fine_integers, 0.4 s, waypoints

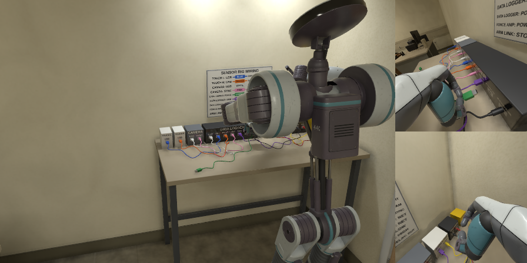R 725 -331 325, 56 8 -83, 27 -96 9, 4, tips 24 41 133, 26 76 135, 9 54 93. L 790 -74 63, 26 1 -97, 1 -100 -1, 0, tips 24 -46 134, 28 -65 136, 9 -56 80. Base. Camera -958 671 817, 91 -21 -36, -23 -97 -2
72517,-33096,32525,29609,4534,9271,367,2393,4114,13286,2640,7598,13547,888,5444,9286,78996,-7438,6251,-31004,-138,-4115,0,2379,-4640,13350,2785,-6465,13556,871,-5598,7965,0,0,0

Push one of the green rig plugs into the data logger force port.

72502,-33066,32547,29605,4536,9273,377,2396,4106,13287,2636,7637,13542,887,5403,9235,80028,-7499,5077,-31452,-675,-2798,0,2537,-5407,12933,2925,-5738,13169,868,-5560,8034,-7,-3,-1
